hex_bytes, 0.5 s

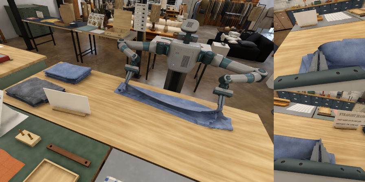R -43 666 986, -28 57 -77, -94 0 35, 6. L 691 676 719, -29 57 -77, -94 0 35, 5. Base. Camera 1617, 5 61 79, 100 -8 0

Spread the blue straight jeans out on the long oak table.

800800800800800800F3A80080B800800800800FFF800800800
